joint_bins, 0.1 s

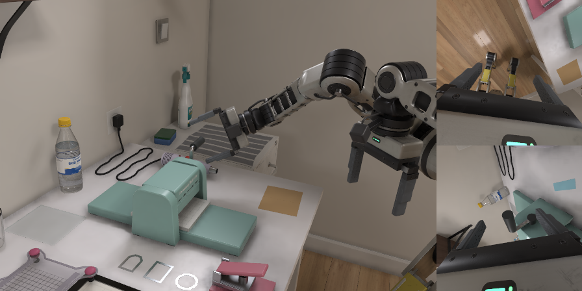R joints 128 -3 123 113 140 60 160, 497 -516 160, 87 -28 -42, -33 31 -89, 108. L joints 120 11 -83 92 -60 101 -94, 341 -23 248, 0 0 -100, 0 -100 0, 110. Torso joints 240. Camera 871 467 616, -36 -84 -41, -93 38 5

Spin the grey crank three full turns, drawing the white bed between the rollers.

137 123 123 141 121 133 127 255 128 128 128 128 128 128 128 255 128
